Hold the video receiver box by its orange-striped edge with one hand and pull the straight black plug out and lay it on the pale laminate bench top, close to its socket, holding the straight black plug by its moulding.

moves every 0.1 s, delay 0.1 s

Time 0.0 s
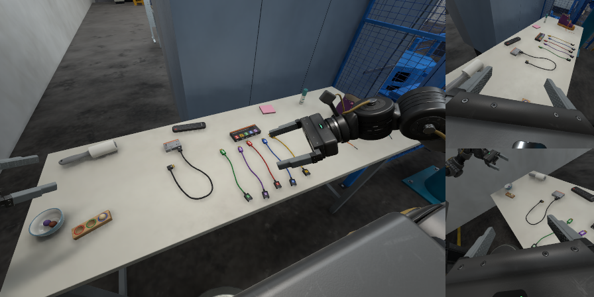C546 R533587332411545501503505600110e642579296 L387596320555544571576509436110e347582210

hold
R499499506500502501500 L503501502500499500500
R496499515500505502500 L508502505500497500494
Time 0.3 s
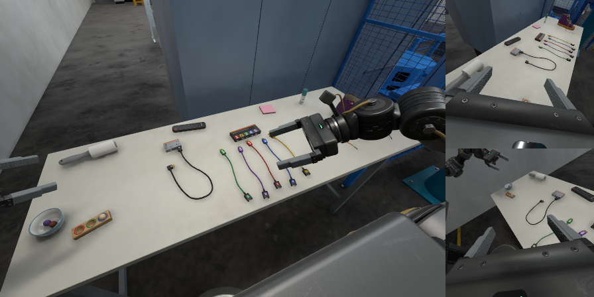C546 R533587332410544501504505600110e642579296 L387596320554544571576509436110e348582210

R493499528500509503500 L516505510500494499500
R491499541500513504500 L523507516500491499494
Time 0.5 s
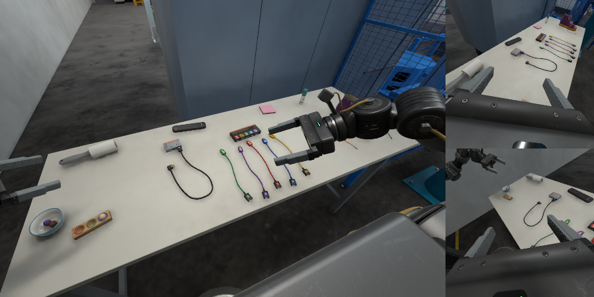C546 R531587337410543506510505599110e642578298 L390597322552544573579509439104e348584212

R490501551499517505500 L528508520500489499500
R490503556499519505500 L530508521501488499493
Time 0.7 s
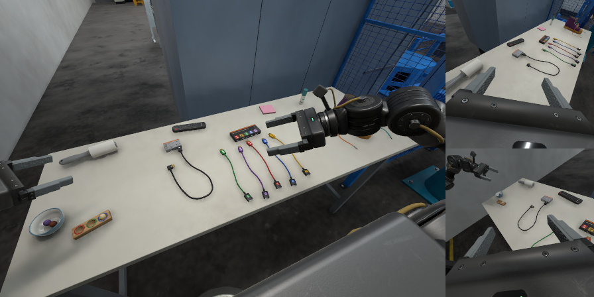C546 R530587345410541513517506598110e642576299 L394598325548544576582508443098e349586213

R490507558498519505500 L531509521501488499500
R489510557496519504500 L531509521501488499494
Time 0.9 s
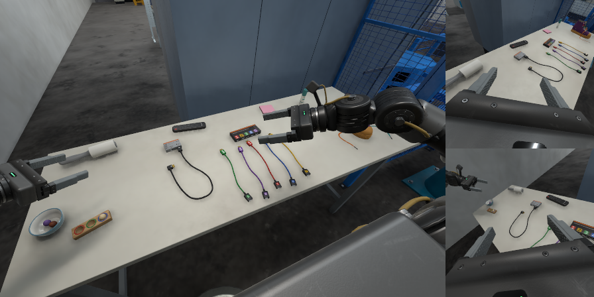C546 R527588359411537527533509594110e638577305 L402601330540543581588508453091e352592221

R486515555495519503500 L530510521500488499500
R483519553494518501500 L531510521500488499494
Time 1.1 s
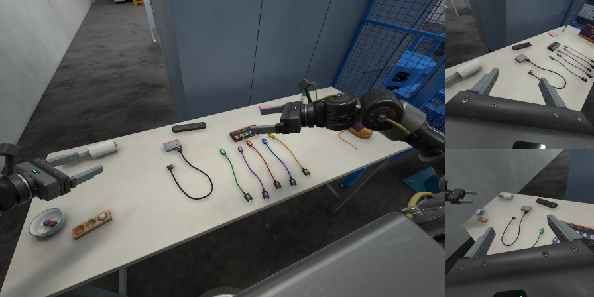C546 R524591370415536537544513589110e632584311 L408603335533542584592507460085e355597227

R479523549492517500500 L530510521500488499500
R475524545492516499500 L530510521500487499494
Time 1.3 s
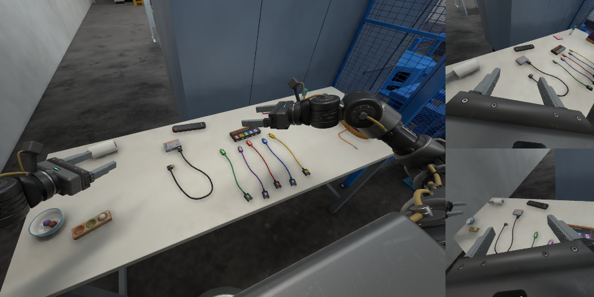C546 R522594378418538543552517584110e629588314 L413604338528542586594507466079e357599231

R470526541491514499500 L529510521501487499500
R467526537491513498500 L529510521501488499494
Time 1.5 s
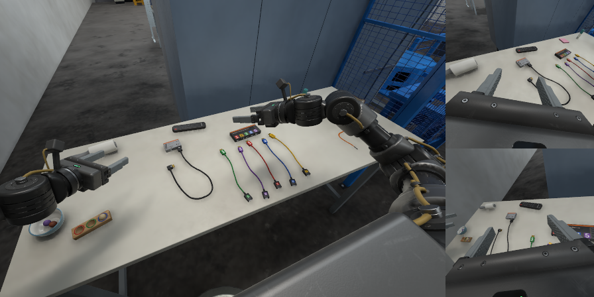C546 R515601389424542550562522575110e615596323 L421607344518541589597506477073e366606242

R462527532490511496500 L529511522500488499500
R459525528491510495500 L529511522500488499493
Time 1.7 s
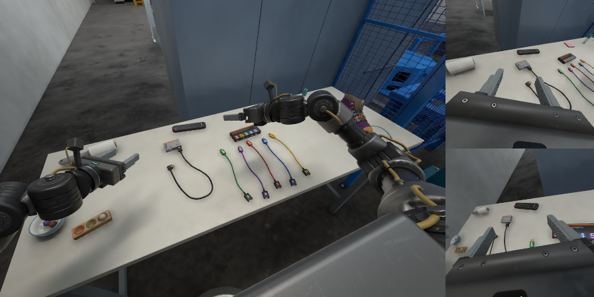C546 R509605395428545553567525570110e610598326 L425608347513541590598505483067e369609245

R458523523491508495500 L528510522501488499500
R458521518492507494500 L526509520501488499500e526509520
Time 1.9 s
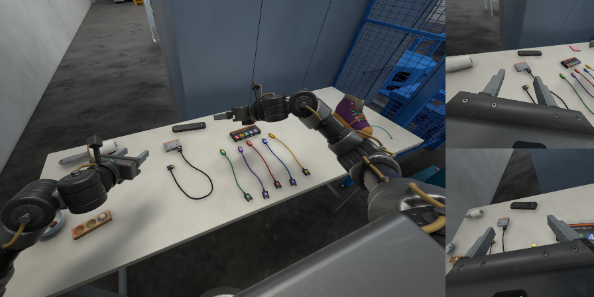C546 R499611401434553554573528562110e593600335 L433611353504541591600504494060e382617253

R457519515492506493500 L525510519500489499494e508482531
R453518513492506493500 L525510520500488499500e501461545
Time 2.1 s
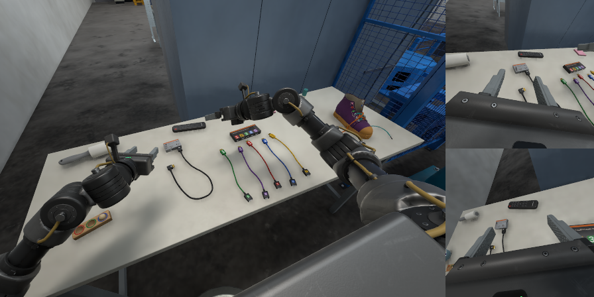C546 R490615405439559553577528558110e582599339 L439613357497541591600503502054e384615259

R450518512492505492500 L523512523501488500494e509454552
R448517509492504491500 L523513524501488500500e521459551
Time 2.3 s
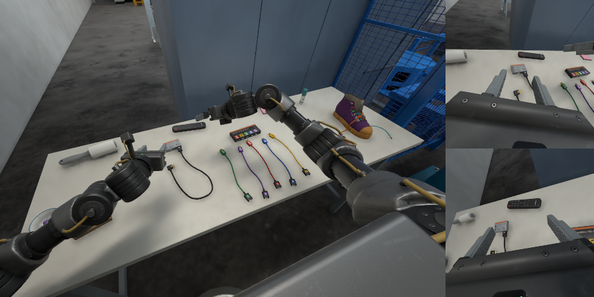C546 R480619408444565552580527553110e570597343 L444616362489541591599503511048e386606270

R448515505492503490500 L523513524501488499497
R447513501493503488500 L524512525500487499500
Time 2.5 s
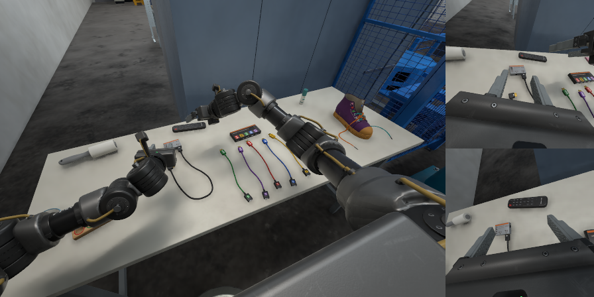C546 R469623409450571549583524550110e556593345 L448619367482540590598502519045e392599279

R447511499494502487500 L522513525500488499500
R447510497494502486500 L520514526500488499500
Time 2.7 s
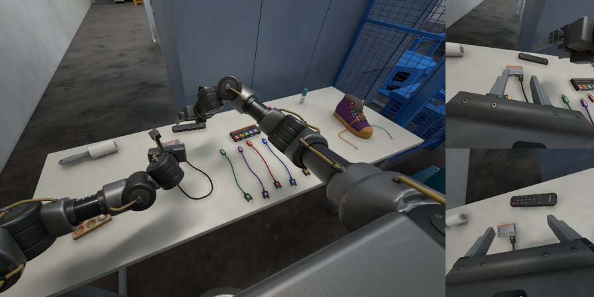C546 R459625409457578546586519548110e541587346 L453621372474540588596502528045e401597285

R451509495495502485500 L515515526500489499500
R460507493497502486500 L509514524500490499500
